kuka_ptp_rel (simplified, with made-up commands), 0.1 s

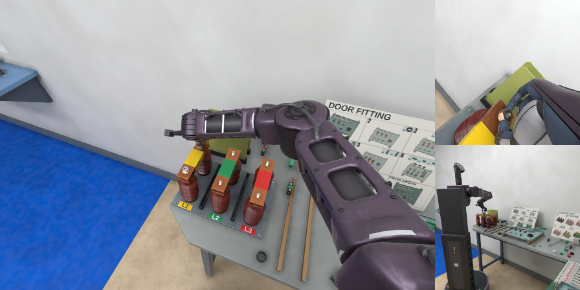R joints 81 13 -109 70 48 -65 96, 615 -34 167, 0 0 -100, 94 -34 0, 8, tips 14 25 91, 15 52 92, 5 37 53, -9 36 47, -18 35 43. Torso joints 816. Base. Head -9 49. Camera 129 -13 715, 65 -10 -75, -15 -99 0

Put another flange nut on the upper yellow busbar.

GRIP(11.2)
SET_thumb({thumb_x 0.0, thumb_y -2.1, thumb_z 1.0})
SET_index({index_x 0.7, index_y 2.0, index_z 0.1})
